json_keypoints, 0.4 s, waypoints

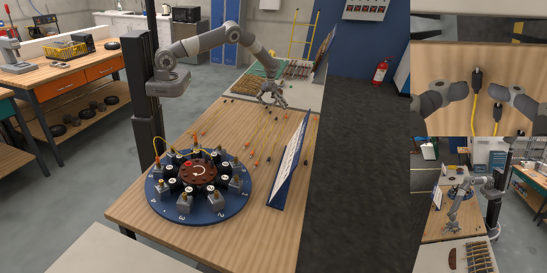R 669 326 868, 3 -1 -100, 96 -27 3, 24, tips 0 -25 158, 30 125 157, 0 22 160, -30 125 157. Base. Camera 525 -1292 1644, -16 82 -56, 98 18 0
{"arm": {"points": [665.1, 327.3, 988.3, 647.6, 332.0, 867.7, 689.8, 320.2, 869.1], "thumb": [0.0, -24.8, 157.9], "index": [30.3, 124.6, 156.8], "middle": [0.0, 22.3, 160.2], "ring": [-30.3, 124.6, 156.9]}, "base": [0.0, 0.0, 0.000]}

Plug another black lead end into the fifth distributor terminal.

{"arm": {"points": [666.2, 328.4, 964.9, 649.2, 334.2, 844.2, 691.0, 322.2, 845.6], "thumb": [0.0, -24.7, 158.0], "index": [30.3, 125.5, 156.9], "middle": [0.0, 22.2, 160.3], "ring": [-30.3, 125.1, 156.3]}, "base": [0.0, 0.0, -0.001]}
